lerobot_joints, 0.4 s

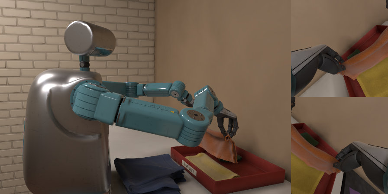R joints 79 20 -65 81 33 -78 54, 653 -101 210, 15 0 -99, 99 -1 15, 1, tips 18 37 124, 24 54 125, 5 53 125. L joints 88 27 -80 82 43 -70 60, 657 125 209, 15 0 -99, -99 0 -15, 1, tips 16 -39 125, 24 -55 126, 3 -53 125. Torso joints 325. Base. Camera -23 -958 520, 32 94 -14, 95 -33 1
{"right_j1.pos": 78.7, "right_j2.pos": 20.4, "right_j3.pos": -65.4, "right_j4.pos": 81.4, "right_j5.pos": 33.4, "right_j6.pos": -77.5, "right_j7.pos": 54.3, "right_grip.pos": 1, "right_thumb_x.pos": 17.8, "right_thumb_y.pos": 37.0, "right_thumb_z.pos": 124.3, "right_index_x.pos": 23.8, "right_index_y.pos": 53.9, "right_index_z.pos": 125.1, "right_middle_x.pos": 5.1, "right_middle_y.pos": 53.0, "right_middle_z.pos": 125.1, "left_j1.pos": 87.6, "left_j2.pos": 26.6, "left_j3.pos": -79.7, "left_j4.pos": 82.3, "left_j5.pos": 42.7, "left_j6.pos": -69.5, "left_j7.pos": 59.9, "left_grip.pos": 1, "left_thumb_x.pos": 16.4, "left_thumb_y.pos": -38.5, "left_thumb_z.pos": 124.6, "left_index_x.pos": 23.9, "left_index_y.pos": -55.3, "left_index_z.pos": 125.8, "left_middle_x.pos": 3.2, "left_middle_y.pos": -53.2, "left_middle_z.pos": 124.9, "t1.pos": 324.9, "forward.pos": 0.0, "left.pos": 0.0, "turn_left.pos": 0.0}

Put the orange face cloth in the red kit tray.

{"right_j1.pos": 78.8, "right_j2.pos": 16.4, "right_j3.pos": -67.3, "right_j4.pos": 68.5, "right_j5.pos": 29.5, "right_j6.pos": -65.8, "right_j7.pos": 52.6, "right_grip.pos": 0, "right_thumb_x.pos": 18.9, "right_thumb_y.pos": 67.1, "right_thumb_z.pos": 110.4, "right_index_x.pos": 19.2, "right_index_y.pos": 35.3, "right_index_z.pos": 115.9, "right_middle_x.pos": 4.6, "right_middle_y.pos": 43.7, "right_middle_z.pos": 120.6, "left_j1.pos": 85.9, "left_j2.pos": 21.5, "left_j3.pos": -80.5, "left_j4.pos": 69.2, "left_j5.pos": 38.7, "left_j6.pos": -59.6, "left_j7.pos": 57.5, "left_grip.pos": 0, "left_thumb_x.pos": 19.1, "left_thumb_y.pos": -68.6, "left_thumb_z.pos": 109.9, "left_index_x.pos": 19.4, "left_index_y.pos": -35.0, "left_index_z.pos": 115.8, "left_middle_x.pos": 4.4, "left_middle_y.pos": -44.2, "left_middle_z.pos": 120.3, "t1.pos": 326.2, "forward.pos": -0.1, "left.pos": 0.1, "turn_left.pos": 0.0}
